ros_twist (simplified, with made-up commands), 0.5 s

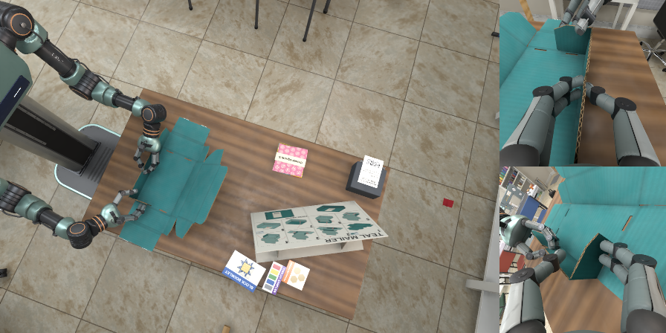R 552 -81 67, 30 80 -52, 55 -59 -59, 50, tips 0 -34 146, 12 34 147, -12 33 147. L 513 36 52, 10 -81 -57, -99 -13 2, 0, tips 0 7 144, 12 -5 145, -12 -8 146. Base. Camera 1028 -61 1327, -11 22 -97, 90 43 -1

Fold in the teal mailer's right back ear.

right_twist: {linear: {x: 0.136, y: -0.132, z: 0.015}, angular: {x: -0.05, y: -0.28, z: 0.01}}
right_gripper: {position: 0.050}
right_thumb: {thumb_x: 0.000, thumb_y: 0.000, thumb_z: 0.000}
right_index: {index_x: 0.000, index_y: 0.000, index_z: 0.000}
right_middle: {middle_x: 0.000, middle_y: 0.000, middle_z: 0.000}
left_twist: {linear: {x: 0.000, y: -0.001, z: 0.000}, angular: {x: 0.00, y: 0.00, z: 0.00}}
left_gripper: {position: 0.000}
left_thumb: {thumb_x: 0.000, thumb_y: 0.000, thumb_z: 0.000}
left_index: {index_x: 0.000, index_y: 0.000, index_z: 0.000}
left_middle: {middle_x: 0.000, middle_y: 0.000, middle_z: 0.000}
cmd_vel: {linear: {x: 0.000, y: 0.000}, angular: {z: 0.000}}
